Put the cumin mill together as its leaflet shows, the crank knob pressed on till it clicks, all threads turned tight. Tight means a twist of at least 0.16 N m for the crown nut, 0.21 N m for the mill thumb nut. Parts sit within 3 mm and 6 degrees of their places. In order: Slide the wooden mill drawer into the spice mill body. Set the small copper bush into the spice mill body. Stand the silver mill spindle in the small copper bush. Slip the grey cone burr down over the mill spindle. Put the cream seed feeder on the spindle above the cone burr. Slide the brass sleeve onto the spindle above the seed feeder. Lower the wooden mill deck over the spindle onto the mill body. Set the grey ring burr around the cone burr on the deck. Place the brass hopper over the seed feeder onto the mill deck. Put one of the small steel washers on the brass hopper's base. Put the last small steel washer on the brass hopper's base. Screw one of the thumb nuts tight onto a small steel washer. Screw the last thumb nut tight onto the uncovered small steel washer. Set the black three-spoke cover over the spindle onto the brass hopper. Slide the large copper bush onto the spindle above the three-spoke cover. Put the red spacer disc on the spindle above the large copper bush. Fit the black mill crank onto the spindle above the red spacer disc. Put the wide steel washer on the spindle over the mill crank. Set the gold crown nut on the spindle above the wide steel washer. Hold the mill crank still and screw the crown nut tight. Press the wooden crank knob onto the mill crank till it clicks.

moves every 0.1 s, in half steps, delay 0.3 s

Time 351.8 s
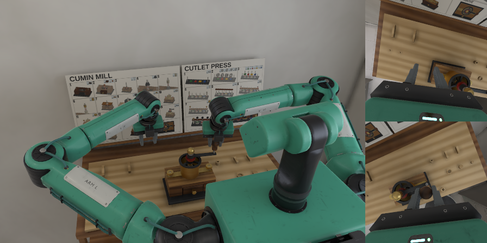C533 R532673471500594534600500502030e623614471 L464671473493597525596500527041e410625388

R505500510
R503500510
R503500510
R503502510
R504506506
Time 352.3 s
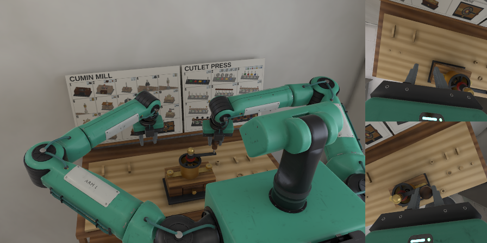C533 R532673474500594534600500502030e624615471 L464671474493597525596500527041e410625388

R504508501
R503510499
R501510496e497502501
R501510496
R503508499
